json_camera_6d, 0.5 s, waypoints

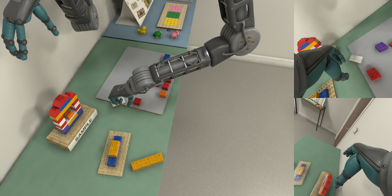R -288 -148 550, 1 64 77, -47 68 -56, 96, tips 15 -12 123, 21 106 124, 4 106 125, -13 107 122. L -109 21 921, 0 64 77, 96 21 -17, 39, tips 15 -19 124, 24 -74 125, 7 -73 125, -10 -40 66. Base. Camera 800, 0 -64 -77
{"right": {"position": [-0.288, -0.148, 0.550], "rotation": [0.881, 0.360, -0.308, -0.474, 0.676, -0.564], "gripper": 0.096, "thumb": [0.015, -0.012, 0.123], "index": [0.021, 0.106, 0.124], "middle": [0.004, 0.106, 0.125], "ring": [-0.013, 0.107, 0.122]}, "left": {"position": [-0.109, 0.021, 0.921], "rotation": [0.274, -0.741, 0.613, 0.962, 0.213, -0.172], "gripper": 0.039, "thumb": [0.015, -0.019, 0.124], "index": [0.024, -0.074, 0.125], "middle": [0.007, -0.073, 0.125], "ring": [-0.010, -0.040, 0.066]}, "base": [0.000, 0.000, 0.000]}

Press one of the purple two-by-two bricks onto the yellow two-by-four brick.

{"right": {"position": [-0.288, -0.148, 0.550], "rotation": [0.881, 0.360, -0.308, -0.474, 0.676, -0.565], "gripper": 0.096, "thumb": [0.015, -0.012, 0.123], "index": [0.021, 0.106, 0.124], "middle": [0.004, 0.106, 0.125], "ring": [-0.013, 0.107, 0.122]}, "left": {"position": [-0.090, -0.100, 1.035], "rotation": [0.385, -0.705, 0.596, 0.923, 0.292, -0.251], "gripper": 0.039, "thumb": [0.015, -0.019, 0.124], "index": [0.024, -0.074, 0.126], "middle": [0.007, -0.073, 0.125], "ring": [-0.010, -0.040, 0.066]}, "base": [0.000, 0.000, 0.000]}
